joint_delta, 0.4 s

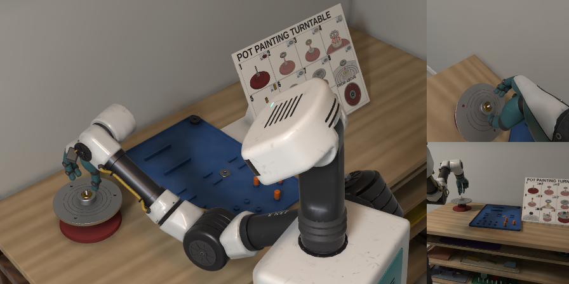R joints 56 -8 71 -11 -83 7, 696 -174 874, 0 0 -100, 100 -9 0, 50, tips 15 14 124, 24 80 126, 6 79 125, -10 41 65, -21 39 59. Torso joints 245. Base. Camera -233 656 1930, 45 -65 -62, -82 -57 0

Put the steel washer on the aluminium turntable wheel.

R505500499501496500501t500497501i499504501m500495498r500499500l500500500 B500500500
